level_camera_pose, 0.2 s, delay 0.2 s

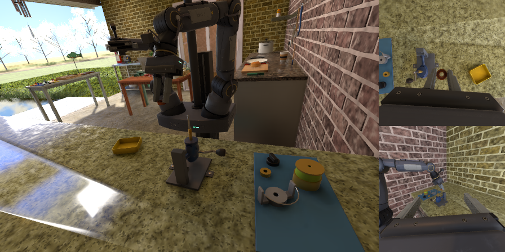R -309 -7 880, 47 9 -88, -88 -4 -48, 110. L -104 149 507, -21 90 -38, -87 0 49, 27. Base. Camera 385, -5 45 89, 99 11 0
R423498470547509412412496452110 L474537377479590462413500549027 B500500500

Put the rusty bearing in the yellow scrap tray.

R423498470547509412412495452110 L451537388475590465418500558000
